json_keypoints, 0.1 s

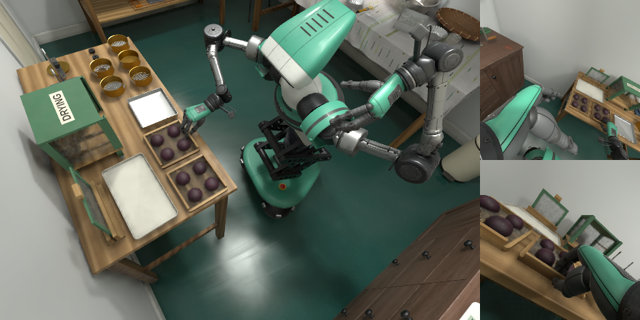R 577 -64 22, 49 9 -87, 85 16 49, 9, tips 15 34 124, 23 58 126, 6 58 125, -10 43 56, -22 39 54. L 244 286 432, 46 -63 -63, -66 -72 24, 96, tips 15 12 123, 21 -106 124, 4 -106 125, -13 -107 122, -28 -104 102. Base. Camera 699 576 891, -27 -43 -86, -91 41 8
{"right": {"points": [518.7, -75.1, 126.2, 564.5, -66.3, 14.7, 589.3, -61.7, 29.0], "thumb": [14.9, 34.0, 124.0], "index": [23.2, 57.9, 125.7], "middle": [5.9, 58.1, 125.4], "ring": [-10.2, 42.6, 56.4], "little": [-21.8, 39.2, 53.8]}, "left": {"points": [189.5, 361.1, 508.2, 206.1, 244.3, 446.2, 282.1, 327.4, 418.5], "thumb": [15.0, 12.0, 123.1], "index": [21.1, -105.7, 124.2], "middle": [3.9, -106.2, 125.3], "ring": [-12.6, -106.9, 121.5], "little": [-28.2, -104.4, 102.2]}, "base": [0.0, 0.0, 0.000]}

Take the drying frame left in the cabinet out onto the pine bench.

{"right": {"points": [518.4, -75.2, 126.2, 561.2, -66.9, 12.9, 592.3, -61.2, 30.9], "thumb": [14.9, 29.0, 124.0], "index": [23.2, 64.9, 125.7], "middle": [5.9, 64.1, 125.4], "ring": [-10.2, 41.6, 57.4], "little": [-21.0, 38.9, 54.1]}, "left": {"points": [189.4, 361.2, 508.2, 206.0, 244.4, 446.2, 282.0, 327.6, 418.4]}}
